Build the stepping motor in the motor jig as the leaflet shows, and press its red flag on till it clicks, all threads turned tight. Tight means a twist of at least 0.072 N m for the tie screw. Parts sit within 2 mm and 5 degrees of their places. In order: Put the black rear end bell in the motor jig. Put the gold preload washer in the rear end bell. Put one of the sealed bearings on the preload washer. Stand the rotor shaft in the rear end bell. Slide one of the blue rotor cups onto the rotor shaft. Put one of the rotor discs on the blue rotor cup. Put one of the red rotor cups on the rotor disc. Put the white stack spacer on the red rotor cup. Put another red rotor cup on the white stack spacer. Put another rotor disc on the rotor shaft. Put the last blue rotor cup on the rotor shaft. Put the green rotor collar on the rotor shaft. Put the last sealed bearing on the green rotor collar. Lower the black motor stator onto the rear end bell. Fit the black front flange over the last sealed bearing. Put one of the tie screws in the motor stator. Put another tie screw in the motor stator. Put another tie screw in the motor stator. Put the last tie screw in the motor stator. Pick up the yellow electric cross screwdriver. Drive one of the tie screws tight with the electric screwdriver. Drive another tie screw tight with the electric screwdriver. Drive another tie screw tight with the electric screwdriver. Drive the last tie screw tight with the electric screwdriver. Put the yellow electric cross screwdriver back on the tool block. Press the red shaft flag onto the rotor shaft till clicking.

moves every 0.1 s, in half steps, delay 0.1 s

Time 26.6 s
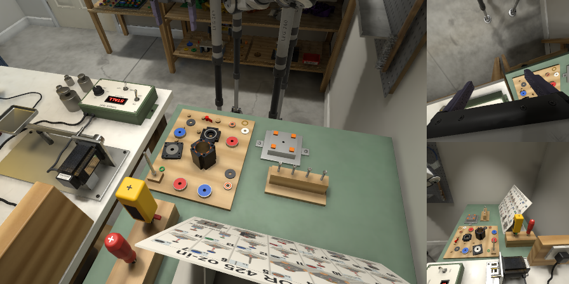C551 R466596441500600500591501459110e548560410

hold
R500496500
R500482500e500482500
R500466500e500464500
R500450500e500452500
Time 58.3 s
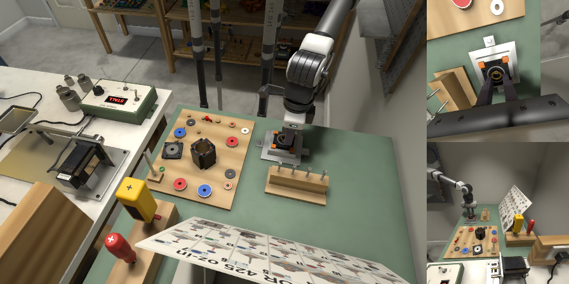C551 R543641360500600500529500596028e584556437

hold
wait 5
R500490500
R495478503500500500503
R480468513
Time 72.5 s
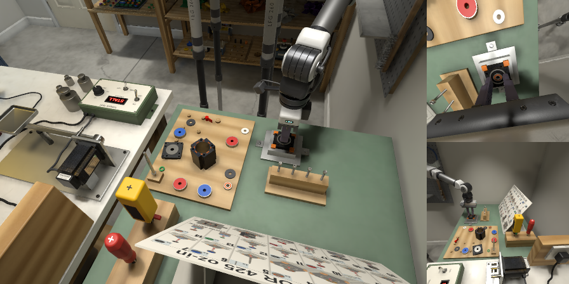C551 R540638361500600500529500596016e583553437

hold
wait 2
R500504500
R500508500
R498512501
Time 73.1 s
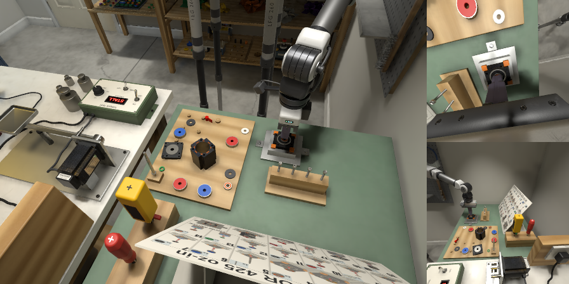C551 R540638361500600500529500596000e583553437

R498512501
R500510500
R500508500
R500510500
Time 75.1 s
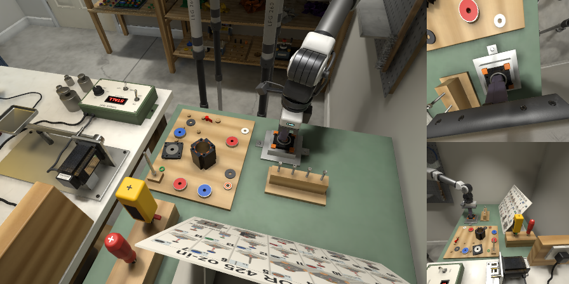C551 R539640361491600503529500596000e584557437

R495510503
hold
hold
R495510503501500502500
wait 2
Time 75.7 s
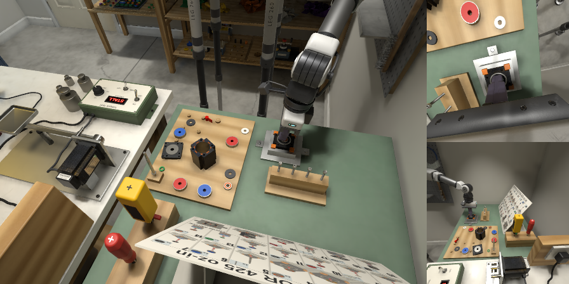C551 R539640361489599503529500596000e584558438

R494510500501500502500
R492510498503500505500
R491510495502500507500
R492510493502500507500
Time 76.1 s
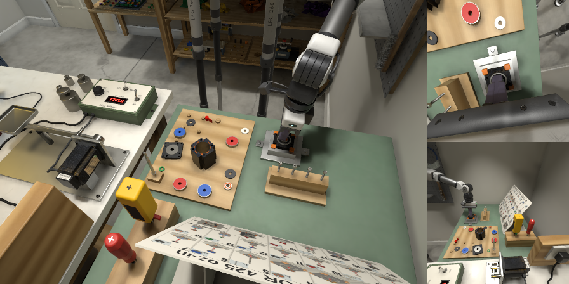C551 R539640361488599504529500596000e584559437

hold
R493508496
R492510498
hold
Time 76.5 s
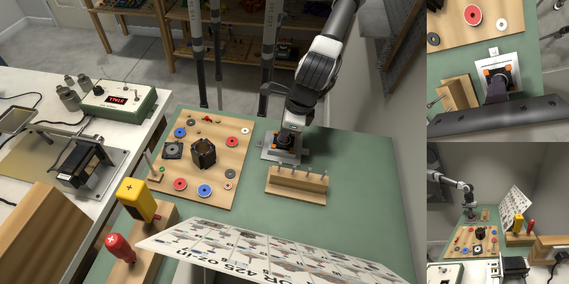C551 R538641361486599505528499596000e584560437

R492510500
hold
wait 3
R492508500499500498500
R492508500496500493500
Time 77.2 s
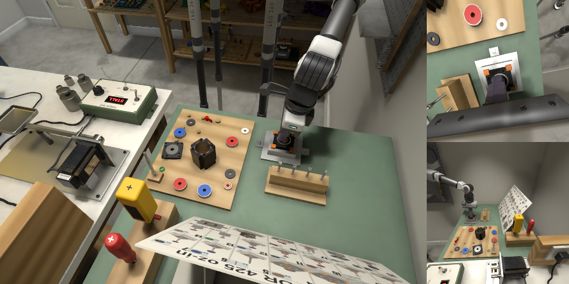C551 R538641360486599505528499596000e584560437

R491508502495502488500
R495508503495500488500
R495508503495500488500
R497508503495500488500
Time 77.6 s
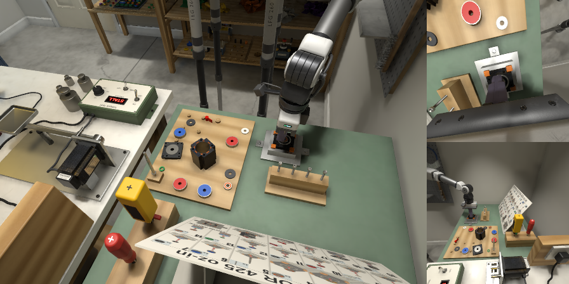C551 R537641360494600502529500596000e583556436

R497508503498500491500
hold
hold
R499502502
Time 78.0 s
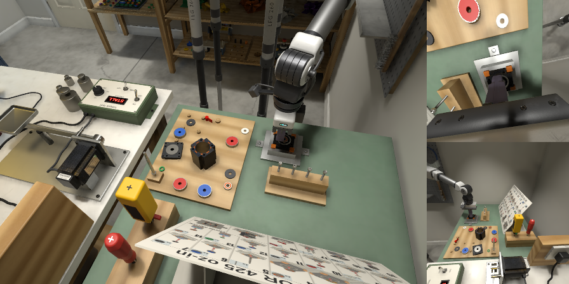C551 R537641361501600500529500596000e582554435

R501498502
R506496502
R513496500
R515498498
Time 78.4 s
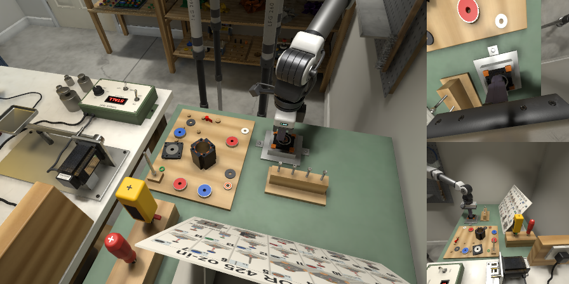C551 R538640361500600500529500596000e582554435

R513500500
R508506500
R504510501
R500514500
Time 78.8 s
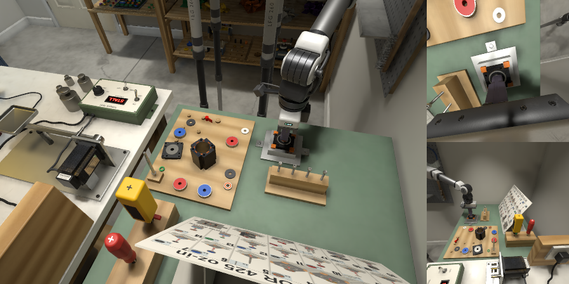C551 R540641361500600500529500596000e583554436

R500516500
R500522500
R501522498
R501524498
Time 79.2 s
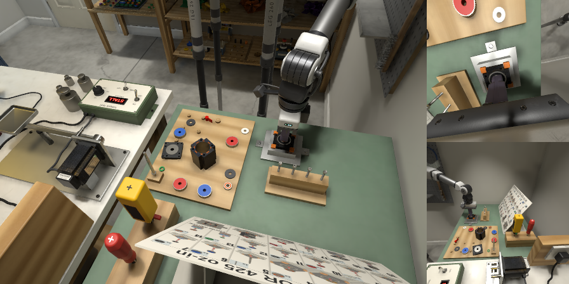C551 R540641361500600500529500596000e583554436

hold
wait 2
R500506500
R498492499500500500517
R485474495
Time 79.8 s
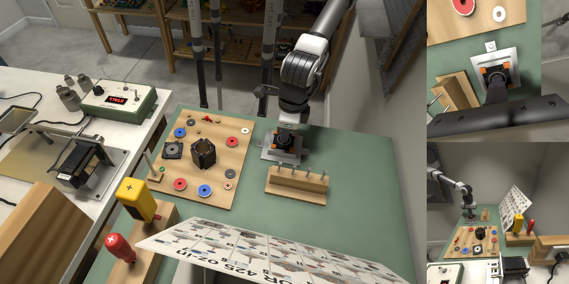C551 R540642361500600500529500596000e583555436

R465454490
R436448483
R411452476
R395456473
